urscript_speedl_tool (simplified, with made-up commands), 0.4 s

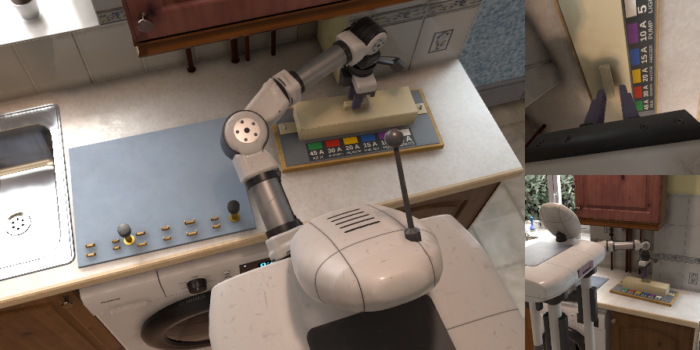R 219 1131 892, 0 100 1, 20 1 -98, 24. Base. Camera 1252, -1 86 51, 100 1 0

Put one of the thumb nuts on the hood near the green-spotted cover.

speedl(in_tool([-0.188, 0.112, -0.021, -0.01, 0.00, -0.47]), a=5)
rq_move(168)
set_base([0.000, 0.000, 0.000])
